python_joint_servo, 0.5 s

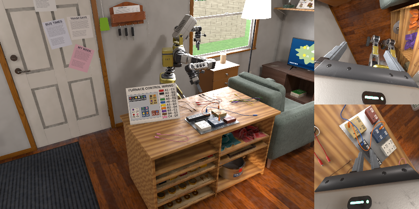R joints 83 25 88 116 -54 -101 -138, 185 -638 216, 40 -36 -84, -3 -93 37, 20. L joints -3 116 31 128 -53 94 -133, 283 288 349, 0 0 -100, 0 -100 0, 110. Torso joints 355. Base. Camera -98 -2383 990, -4 89 -45, 100 2 -5
right.servo_j([1.447, 0.440, 1.536, 2.017, -0.938, -1.762, -2.406])
right.gripper.move(0.020)
left.servo_j([-0.049, 2.025, 0.534, 2.226, -0.925, 1.633, -2.329])
left.gripper.move(0.110)
torso.move(0.355)
base.move(0.000, 0.000, 0.000)

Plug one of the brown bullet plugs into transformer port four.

right.servo_j([1.288, 0.341, 1.483, 2.179, -0.896, -1.755, -2.687])
